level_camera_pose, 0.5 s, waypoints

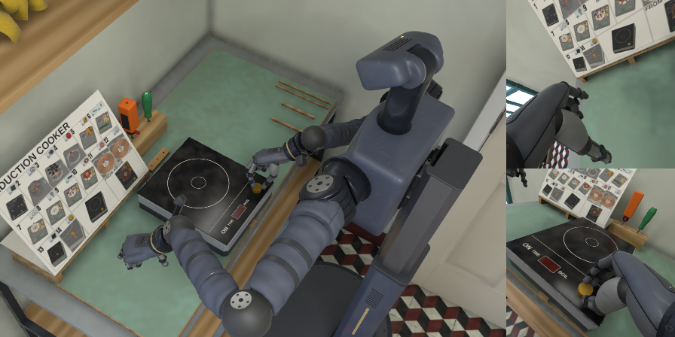R 124 1325 972, -21 93 -32, -96 -13 25, 18, tips 10 28 125, 23 59 124, 5 63 125, -10 40 62, -21 39 56. L -180 1289 687, 0 100 0, 99 0 -14, 71, tips 15 12 123, 16 -104 124, 6 -44 74, -10 -40 66, -21 -39 59. Base. Camera 2253, 7 79 61, 100 -8 0
R531831493479593468404487525018t500500500i500500500m500500500r500500500l500500500 L455822422500600500599500486071t500500500i500500500m500500500r500500500l500500500 B500500500

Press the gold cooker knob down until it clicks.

R533826496481593468404488524026t500496500i500503500m500504500r500500502l500500502 L455823421500600500599500486071i500499500r500500499l501500500
